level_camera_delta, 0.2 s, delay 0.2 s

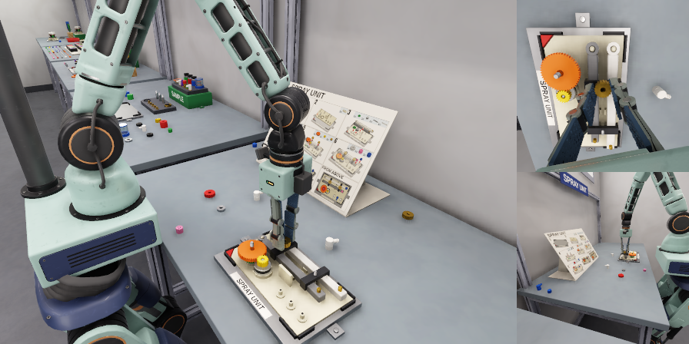R 50 454 561, 0 100 0, 66 0 75, 25. Base. Camera 525, -1 47 88, 100 1 0

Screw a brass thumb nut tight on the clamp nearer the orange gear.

R500501500499595500475 B500500500
